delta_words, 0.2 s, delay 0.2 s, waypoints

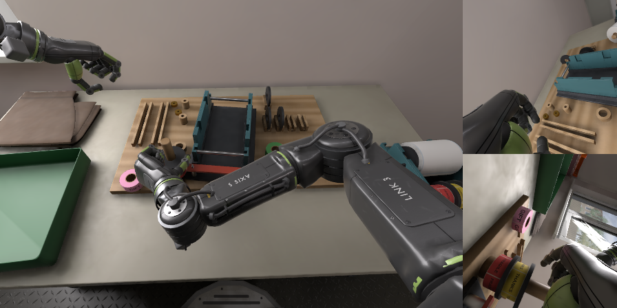R -156 430 331, 13 34 93, -99 1 13, 56, tips 15 -1 124, 15 96 125, 6 43 74, -10 40 66, -22 40 58. L -303 325 469, 18 98 7, -69 18 -70, 11, tips 17 -28 106, 18 -66 107, 6 -43 74, -10 -40 66, -21 -39 59. Base. Head 0 52. Camera 545, 0 78 62, 100 0 0

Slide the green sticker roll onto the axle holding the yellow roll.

R left 3 up 45 near 16 tipaway 0 open 1t500500500i500500500m500500500r500500500l501499501 L right 0 open 1t500501500i500499500m500500500r500500500l500500500 B500499500 E498500
